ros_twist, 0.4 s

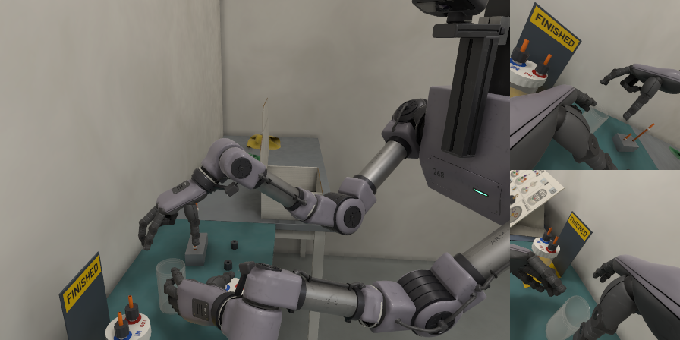R 715 -116 173, 18 3 -98, 97 14 19, 94, tips 15 -8 124, 25 101 126, 5 102 125, -11 40 66, -27 37 60. L 660 -40 125, -23 -93 -28, -97 24 0, 96, tips 15 12 123, 26 -105 124, 5 -106 125, -16 -106 122, -40 -102 103. Base. Camera 732 624 594, -25 -91 -33, -96 27 0

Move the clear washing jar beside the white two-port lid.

right_twist: {linear: {x: 0.017, y: 0.002, z: -0.076}, angular: {x: -0.07, y: 0.39, z: 0.00}}
right_gripper: {position: 0.085}
right_thumb: {thumb_x: 0.000, thumb_y: 0.019, thumb_z: 0.005}
right_index: {index_x: -0.002, index_y: -0.008, index_z: 0.001}
right_middle: {middle_x: 0.000, middle_y: -0.009, middle_z: 0.000}
right_ring: {ring_x: 0.000, ring_y: 0.000, ring_z: -0.003}
right_little: {little_x: 0.001, little_y: 0.003, little_z: -0.004}
left_twist: {linear: {x: 0.000, y: 0.000, z: 0.000}, angular: {x: 0.00, y: 0.00, z: 0.00}}
left_gripper: {position: 0.096}
left_thumb: {thumb_x: 0.000, thumb_y: 0.000, thumb_z: 0.000}
left_index: {index_x: 0.000, index_y: 0.000, index_z: 0.000}
left_middle: {middle_x: 0.000, middle_y: 0.000, middle_z: 0.000}
left_ring: {ring_x: 0.000, ring_y: 0.000, ring_z: 0.000}
left_little: {little_x: 0.000, little_y: 0.000, little_z: 0.000}
cmd_vel: {linear: {x: 0.000, y: 0.000}, angular: {z: 0.000}}
